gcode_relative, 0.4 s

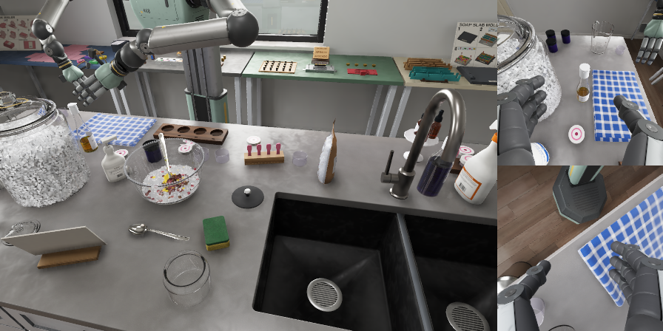R 306 -388 1006, -11 33 -94, 23 93 30, 87, tips 0 -53 145, 23 52 147, 0 52 147, -23 52 147. L 510 -16 1180, 25 -79 -56, -96 -26 -6, 99, tips 0 59 145, 23 -58 147, 0 -57 147, -23 -58 146. Base. Camera 1113 936 1597, -69 -38 -62, -47 88 -3

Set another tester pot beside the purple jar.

T1 G91 G1 X60.1 Y-88.1 Z1.0 A-12.5 B-5.7 C10.9 S87.6
T2 G91 G1 X5.6 Y91.1 Z5.0 A8.3 B0.0 C-17.0 S99.6
